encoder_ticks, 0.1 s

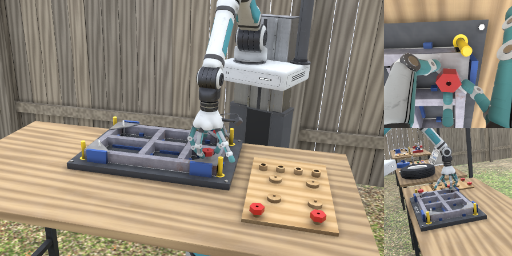R joints -15 42 102 0 36 47, 580 139 70, 0 0 -100, 84 -54 0, 50, tips 0 -33 146, 111 -36 131, 19 26 147, -20 27 146, -111 -36 130. Torso joints 796. Base. Camera 1562 786 597, -76 -55 -35, -59 80 2
1880,2526,3204,2053,2461,2588,50,0,-33,146,111,-36,131,19,26,147,-20,27,146,-111,-36,130,796,0,0,2048

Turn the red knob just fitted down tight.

1879,2528,3201,2049,2464,2302,50,0,-33,147,112,-36,130,19,26,146,-20,27,146,-112,-36,130,796,0,0,2048
